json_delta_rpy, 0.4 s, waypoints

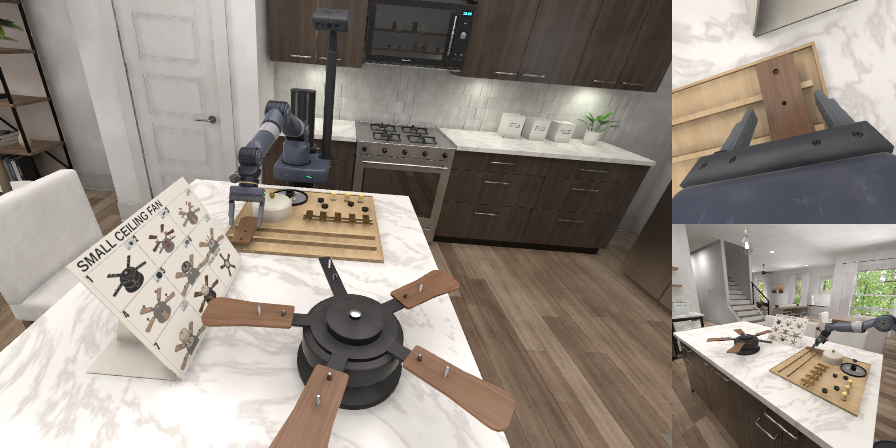R 833 -53 57, 50 2 -87, 2 -100 0, 84. Base. Camera 1818 267 614, -88 -1 -47, -5 100 7

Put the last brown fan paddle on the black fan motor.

{"arm": {"position": {"x": 0.3, "y": 0.8, "z": -22.6}, "rotation": {"roll": 0.0, "pitch": 0.1, "yaw": 0.0}}}
